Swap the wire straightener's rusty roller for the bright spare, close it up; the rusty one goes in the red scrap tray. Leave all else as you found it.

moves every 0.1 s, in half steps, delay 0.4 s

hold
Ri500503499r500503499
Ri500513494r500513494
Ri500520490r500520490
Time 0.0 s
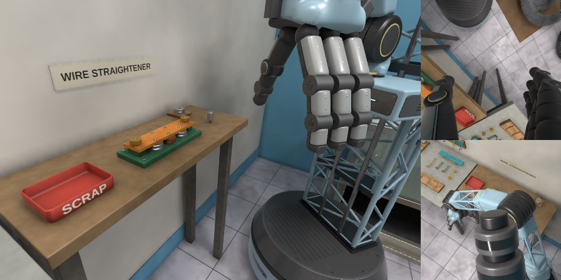C527 R536530330500600500532500405152t500408676i530590678m500590678r470590678e581394412

Ri500528482r500528482
Ri500522485r500522485
Ri500515489r500515489
Ri500507494r500507494
hold
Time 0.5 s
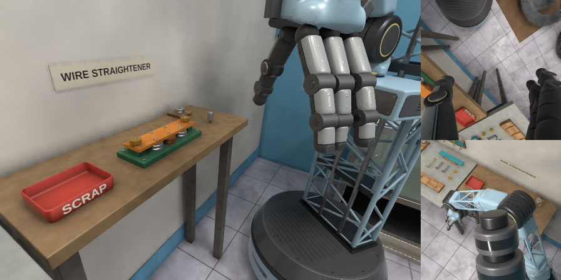C527 R536530330500600500532500405152t500408676i530609669m500590678r470609669e581394412

hold
R495500503500508500500t500504500m500497500
R489500506500522500500t500507500m500493500
R479502512500542500500t500510500m500490500
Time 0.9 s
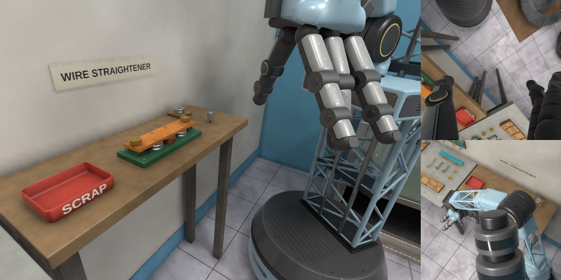C527 R536530330500600500532500405152t500407676i530622660m500590678r470622660e581394412

R469504518500560500500t500511500m500490500
R458504524500578500500t500510499m500490499
R451504526500590500500t500508499m500489499
R449504528500596502500t500506499m500489499
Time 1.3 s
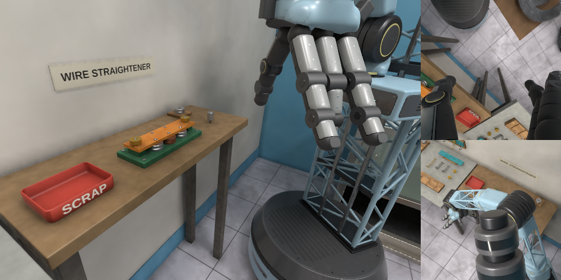C527 R533530331500600500517500401145t500414676i530620661m500583679r470620661e582394411

R449506528500596502500t500506500m500490500
R449506528500596502500t500507500m500490500
R447506527500598500500t500508500m500489500
R449504528500598502500t500508500m500488500
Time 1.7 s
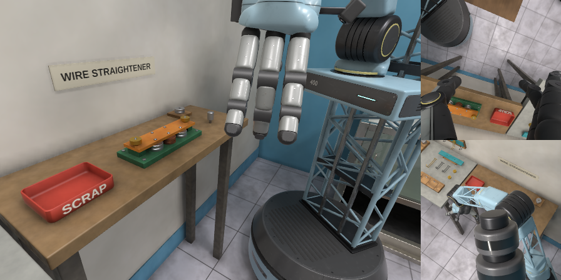C527 R524531336500600500456500410121t500425676i530620661m500569678r470620661e582394410

R448504530500598502500t500509500m500488500
R449504528502598502500t500509500m500488500
R447504527502598500500t500509500m500488500
R449506526502596502500t500509500m500495500
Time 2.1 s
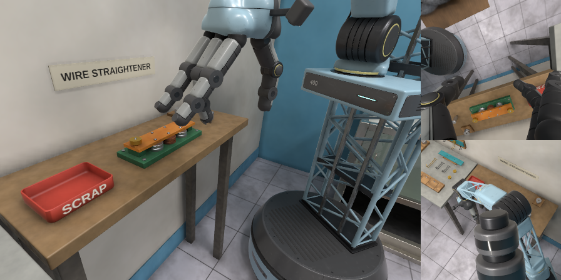C527 R513532341499600500408499460101t500432676i530620661m500557678r470620661e581395407

R449504528500596502500t500509500m500495500
R449506528500598502500t500509500
R446506529502598502500t500509500
R449506528502598502500t500505500m500500501
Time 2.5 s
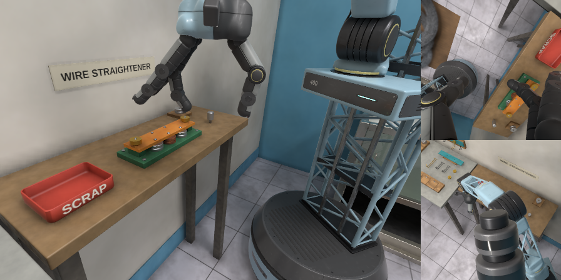C527 R502533347499600501404499530079t500442676i530620661m500544678r470620661e579398402

R449504528502598502500t500508499i500503497m500486498r500503497
R447504527502596500500t500501500i500505496m500499500r500505496
R447506527502596500500t500504500m500502500
R449506528502598502500
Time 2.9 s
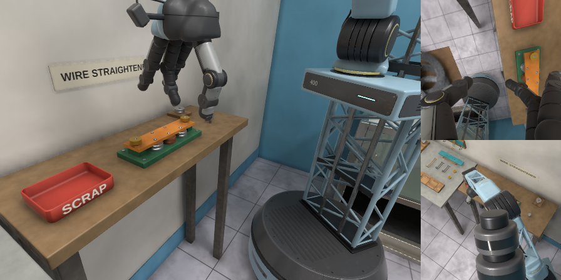C527 R492534353499600502447498585068t500451676i530620661m500542678r470620661e577401397

R449506528502598502500t500503500i500504496r500504496
R447504527502598500500m500501500
R447506527502596500500
R448506530502596500500i500504496r500504496
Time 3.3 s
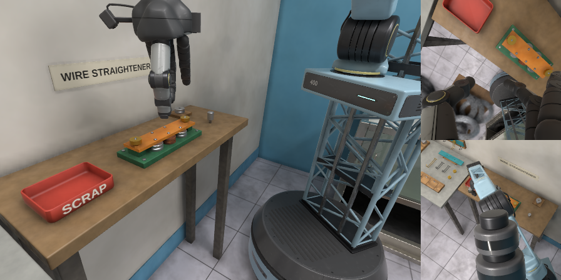C527 R481535359501600502515497599063t500454676i530622659m500540678r470622659e573406390

R448504530500598502500r500503497
R453504527500588502500
R460506522500574500500e484540462
R469506518502560500500e496554436
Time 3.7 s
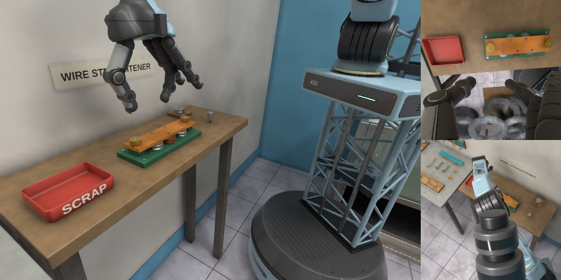C527 R470536365503600502575496566062t500456676i530622660m500541678r470622660e568413384

R477504511502544500500e506566415
R484500507500528500500r500503497e511562423
R493498505500514502500e508536455
R497500503
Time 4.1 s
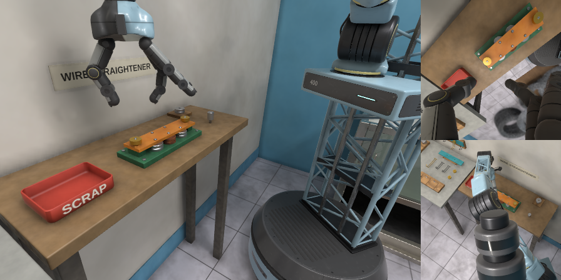C527 R461537370504600500599496515062t500456676i530622659m500541678r470621660e565422375

Rr500503497
hold
Rr500503497
Rr500503497
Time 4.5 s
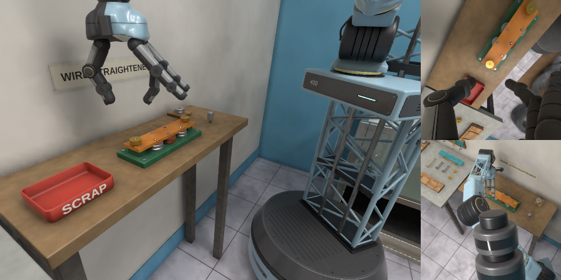C527 R459537370503600500600497501062t500456676i530622659m500541678r470620661e566430365

Rr500503497
Rr500503497
R500506500t500503500i500503497m500497500r500507493
R501522504t500506500m500494500
R501542506t500509500m500491500
R500564510t500511500i500503497m500489500
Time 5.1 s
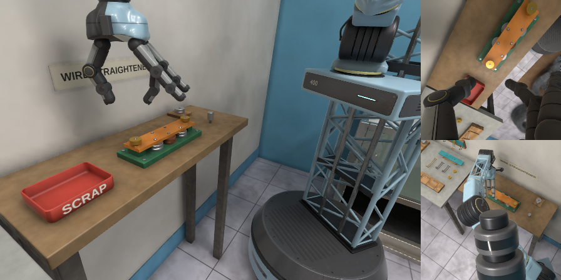C527 R459537370503600500600497502062t500456676i530622659m500541678r470617664e566430365

R499574512t500503499i500503497m500496499r500506495
R499576512500498498500t500501500m500499500
R500566510t500502500m500499500r500505495
R501550506500500500500t500501500
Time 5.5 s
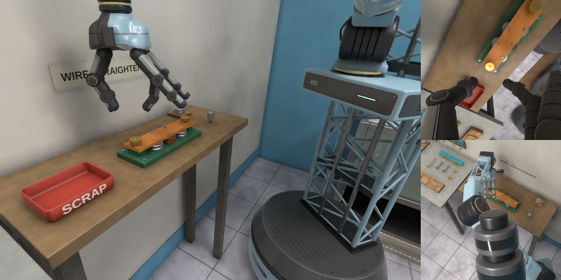C527 R459545371503600500600497502047t500463676i530621660m500533678r470619662e564433364

R502534502t500505499i500502498m500493498r500499500
R502524500t500502500i500504496m500499500r500503497
R500520502t500505500m500497500
R500512500t500507500m500495501
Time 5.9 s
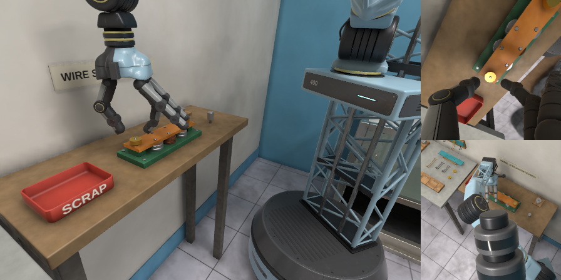C527 R459559373504600500600496502042t500466676i530620661m500531678r470621660e560439363

R500504500t500510501m500491501
Rt500502500m500497500
Rt500504499i500502498m500493498r500502498
Rt500507497i500498502m500489495r500498502
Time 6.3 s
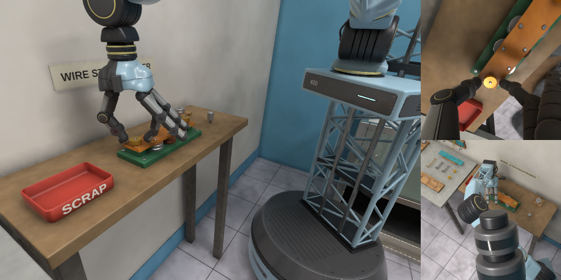C527 R459563373504600500600496502033t500470675i530619662m500527678r470620661e559440362

Rt500508497i500495504m500488495r500494505
R500500500500488500500t500510497i500494505m500487496r500493505
R500498500500462500500i500493505r500493505
R500498500500434500500i500494504r500495504e497486516
R500498502500414500500r500494504
R502500500500406500500r500496503
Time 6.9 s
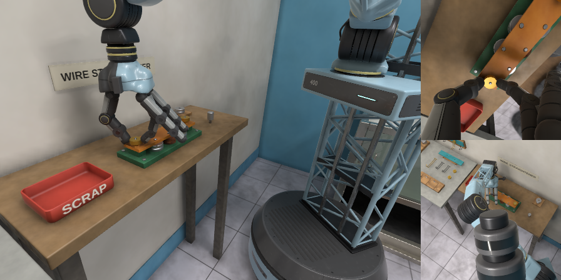C527 R459564373504600500600496503024t500474675i530616665m500521677r470616665e558440362

R502498502498402500500i500502498r500498501
R502500502500400500500
R500500500500400500500
R502500500500400498500
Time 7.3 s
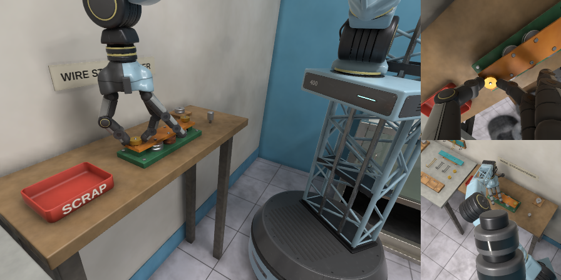C527 R459563373503600502587496550023t500475675i530605672m500521677r470607671e557436367

R502500500500400498500
R502500502500398500500e490476537
R502498502498398500500
R502500502498400498500
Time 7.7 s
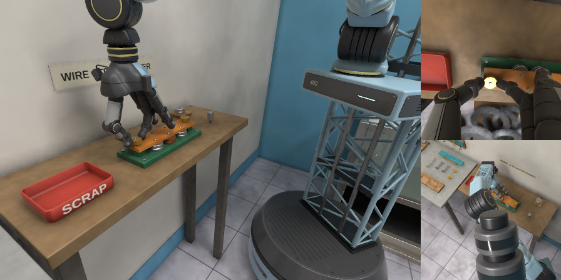C527 R459563373501600504532496595023t500475675i530602674m500521677r470603673e555431374

R502500502498400500500
R502500502500398500500
R502500502500400500500
R500500502500410498500
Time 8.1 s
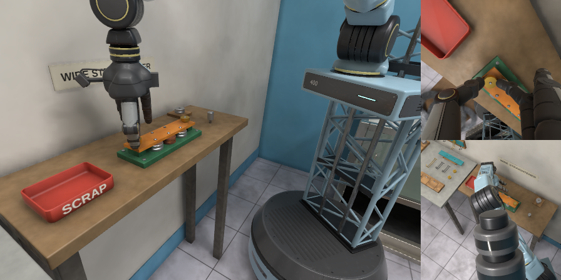C527 R459563373498600504461496592023t500475675i530602674m500521677r470603674e553426383

R502500502498426498500
R502500502498456500500
R502500502500484500500
R500500502500498500500
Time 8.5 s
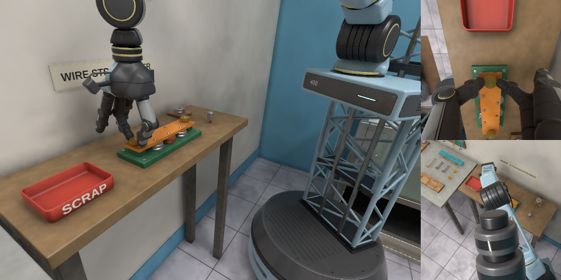C527 R459563373496600502410496543023t500475675i530602674m500521677r470603674e550422392

R500500502
hold
hold
R500500502500472500500
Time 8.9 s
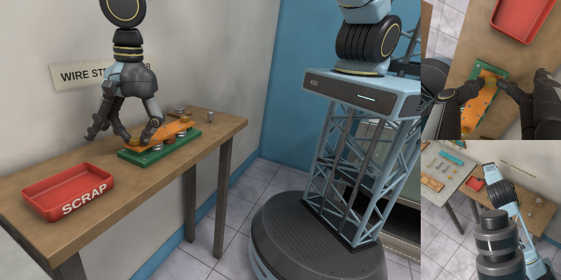C527 R459563373496600501401496517023t500475675i530602674m500522678r470603674e548421396

R500500502500440500500
R500500502500418500500
R500500500500408498500
R500500500500402498500
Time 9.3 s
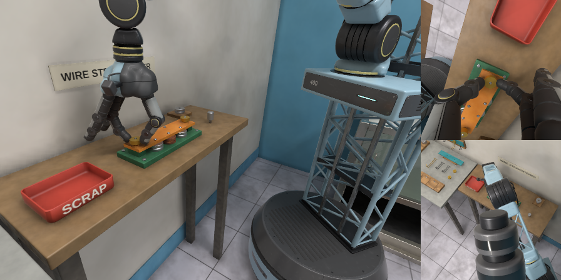C527 R459563373496600500401496516023t500475675i530602674m500522678r470603674e548421397

R500500502498400500500
R500500502498400500500
R500500500498400500500e478504544
R500500500500400498500
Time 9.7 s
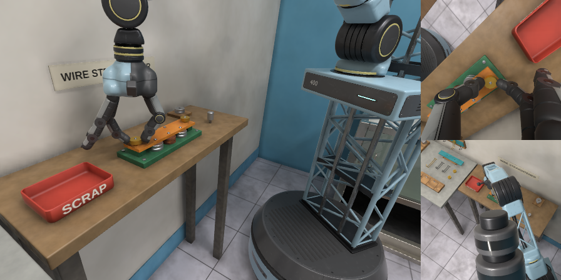C527 R459563373497600499410496457023t500475675i530602674m500521678r470603674e544420406

R502500500500400500500
R500500500500400500500
R502500500498400500500
R500500500500398498500
